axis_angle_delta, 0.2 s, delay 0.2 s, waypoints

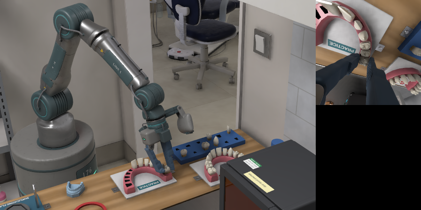R 601 -143 41, 29 -10 -95, 51 86 7, 24. Camera 1175 -1347 958, -40 80 -46, 90 43 -4

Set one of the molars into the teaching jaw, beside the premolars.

position: 0.1 0.0 -0.3; rotation: 0.93 -0.36 0.04 0.2; gripper: 0.0
